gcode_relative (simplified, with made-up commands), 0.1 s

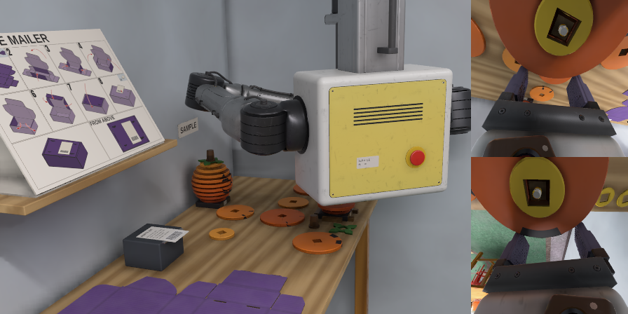R 350 -138 158, 0 -1 -100, 92 -39 0, 81. L 406 -7 159, 1 1 -100, -92 39 0, 69. Base. Camera -1103 532 592, 95 -19 -24, -21 -98 -5

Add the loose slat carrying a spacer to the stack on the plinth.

T1 G91 G1 X-0.2 Y-0.1 Z-5.9 A0.0 B0.0 C0.0 S80.2
T2 G91 G1 X0.0 Y0.4 Z-6.3 A0.0 B0.0 C0.0 S68.7
